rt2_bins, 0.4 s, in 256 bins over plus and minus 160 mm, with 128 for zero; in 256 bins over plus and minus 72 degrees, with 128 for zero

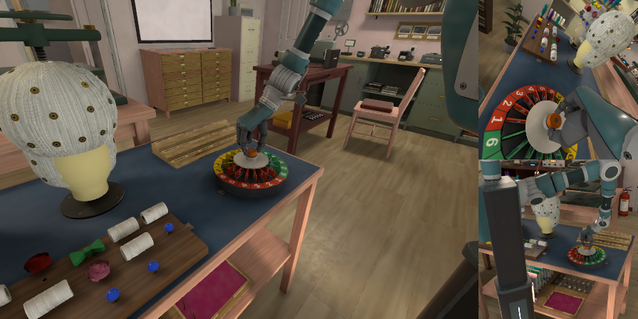R 170 -502 96, 0 1 -100, 94 34 0, 18, tips 15 20 124, 15 63 126, 6 44 74, -10 40 66, -22 39 60. Base. Camera 272 102 414, -10 -86 -50, -100 9 4

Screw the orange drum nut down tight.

0 129 127 128 128 127 104 255 128 132 128 129 123 127 128 128 124 128 128 124 129 129 125 128 128 128
